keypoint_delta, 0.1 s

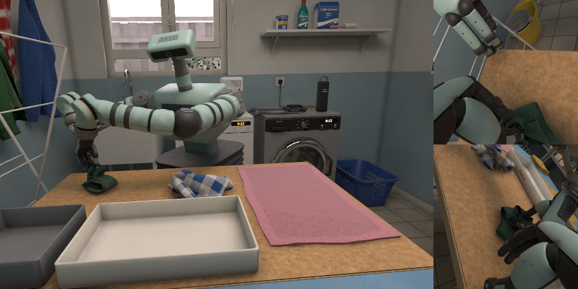R -474 269 921, 0 100 0, 61 0 -79, 30, tips 13 18 104, 18 61 106, 4 60 105. L -404 288 813, 30 94 -14, 85 -33 -42, 0, tips 13 -23 104, 17 -35 103, 4 -34 103. Base. Camera 1161, -1 25 97, 100 2 0

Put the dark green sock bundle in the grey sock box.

R500500500504500496498500503t500500500i500499500m500500500 L495508503504497495497501499t501481494i498510495m501502498 B500500500
